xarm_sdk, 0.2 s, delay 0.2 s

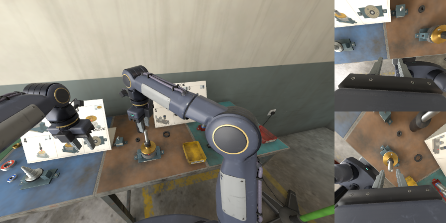R 428 56 230, 0 0 -100, 87 -50 0, 32. L 360 285 213, 0 -1 -100, -7 -100 1, 44. Base. Camera 59 -8 584, 80 -8 -60, -10 -99 0
right.set_servo_cartesian([428.5, 56.4, 229.8, 180.0, 0.1, 60.0])
right.set_gripper_position(247)
left.set_servo_cartesian([359.6, 284.6, 213.4, 179.7, 0.1, -4.2])
left.set_gripper_position(337)
base.move(0.0, 0.0, 0.0)

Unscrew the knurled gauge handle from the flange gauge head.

right.set_servo_cartesian([427.9, 55.3, 219.6, 180.0, 0.0, 60.0])
right.set_gripper_position(208)
left.set_servo_cartesian([359.6, 283.9, 214.1, 179.7, 0.0, -4.3])
base.move(0.3, -0.2, 0.0)
